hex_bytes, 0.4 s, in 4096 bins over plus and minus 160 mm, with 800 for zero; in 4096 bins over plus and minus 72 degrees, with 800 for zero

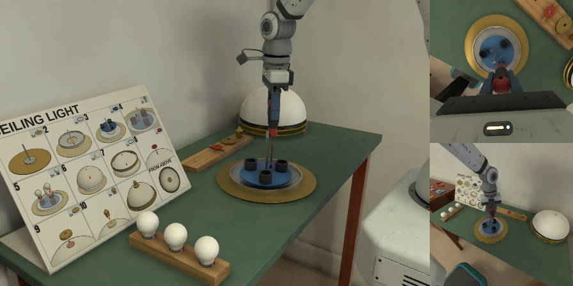R 152 309 999, -1 100 0, -6 0 100, 31. Base. Camera 497, 0 37 93, 100 1 0

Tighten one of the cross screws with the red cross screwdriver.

80380779C7F57F3B1FCE0800800800
